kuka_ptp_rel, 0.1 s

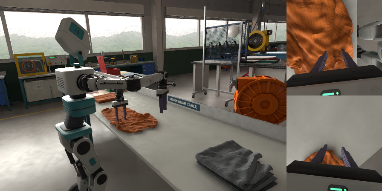R joints 91 63 -90 78 -90 91 -99, 503 -453 962, 0 0 -100, -91 -41 0, 60. L joints 76 -6 -97 87 77 -84 -1, 339 -110 840, 0 0 -100, -99 11 0, 60. Torso joints 388. Base. Camera -401 -1369 1417, 60 76 -25, 78 -63 -5

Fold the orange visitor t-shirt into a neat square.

R: PTP_REL {A1 -0.04, A2 0.02, A3 0.03, A4 -0.05, A5 0.09, A6 -0.06, A7 -0.03}
L: PTP_REL {A1 -0.27, A2 -0.03, A3 -0.23, A4 -0.12, A5 -0.25, A6 0.22, A7 0.01}
